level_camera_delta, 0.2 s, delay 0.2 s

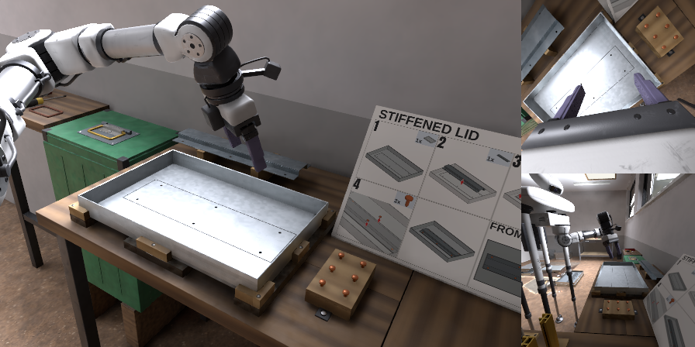R -10 315 672, 30 93 21, 48 4 -88, 89. Base. Camera 540, 2 47 88, 100 -5 0

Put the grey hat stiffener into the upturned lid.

R505525585491444495496 B500500500
